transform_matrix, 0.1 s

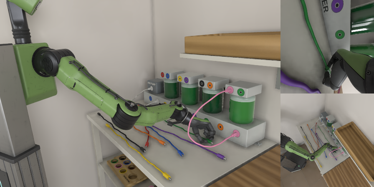R 385 -699 2, -36 -60 -71, 86 -52 0, 4, tips 17 32 106, 18 60 108, 7 44 74, -10 40 66. Base. Camera -513 -856 508, 84 47 -28, 47 -88 -6
matrix: 0.369 0.856 -0.363 0.385 0.606 -0.518 -0.604 -0.699 -0.705 0.004 -0.709 0.002; gripper: 0.004; thumb: 0.017 0.032 0.106; index: 0.018 0.060 0.108; middle: 0.007 0.044 0.074; ring: -0.010 0.040 0.066
base: 0.000 0.000 0.000

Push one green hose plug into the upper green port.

matrix: 0.369 0.855 -0.365 0.384 0.604 -0.519 -0.605 -0.699 -0.706 0.002 -0.708 0.000; gripper: 0.000; thumb: 0.019 0.048 0.097; index: 0.021 0.044 0.098; middle: 0.007 0.044 0.071; ring: -0.010 0.040 0.063
